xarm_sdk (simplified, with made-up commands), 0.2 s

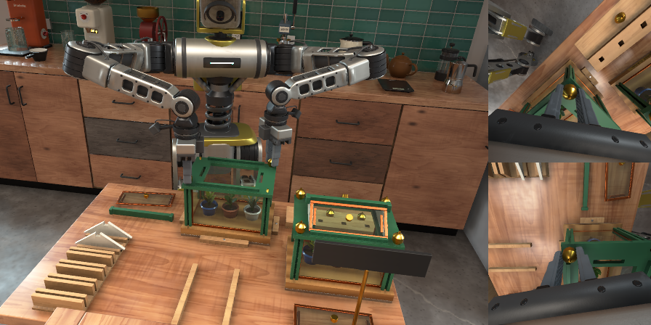R 406 -115 191, 0 0 -100, -100 6 0, 24. L 321 137 191, 0 -1 -100, 94 33 0, 23. Base. Camera 1378 -117 735, -88 14 -46, 14 99 5
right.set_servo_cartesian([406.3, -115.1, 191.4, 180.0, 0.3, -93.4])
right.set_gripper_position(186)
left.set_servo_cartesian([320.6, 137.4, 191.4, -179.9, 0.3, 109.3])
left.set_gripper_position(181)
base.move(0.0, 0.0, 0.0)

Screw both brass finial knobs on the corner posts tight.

right.set_servo_cartesian([406.2, -115.1, 192.4, 180.1, 0.3, -93.5])
right.set_gripper_position(271)
left.set_servo_cartesian([320.6, 137.3, 192.6, -180.2, -0.1, 109.3])
left.set_gripper_position(274)
base.move(0.0, 0.1, 0.0)
